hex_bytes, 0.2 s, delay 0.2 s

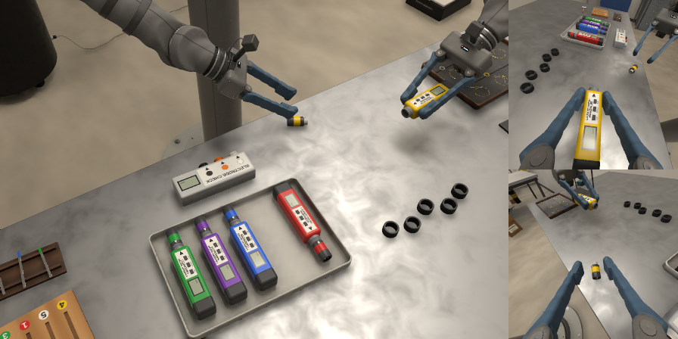R 74 697 742, 83 56 -1, -1 0 -100, 42. L 341 686 723, -68 56 -47, -57 0 82, 34. Camera 1566, 0 78 62, 100 0 0

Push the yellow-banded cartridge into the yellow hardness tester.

77D7F9890800800800A3D8017FF805800800800CF2
